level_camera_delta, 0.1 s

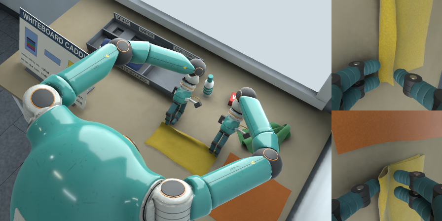R 225 1236 596, -38 76 -52, -46 -65 -61, 16, tips 0 -17 145, 12 17 147, -12 16 147. L 51 1237 725, -39 76 -52, -46 -65 -61, 16, tips 0 17 145, 12 -16 146, -12 -16 147. Base. Camera 1264, 2 85 53, 100 -3 0

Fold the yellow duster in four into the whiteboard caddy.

R504496505502502497500t500500500i500500500m500500500 L504497505504498499499t500500500i500500500m500500500
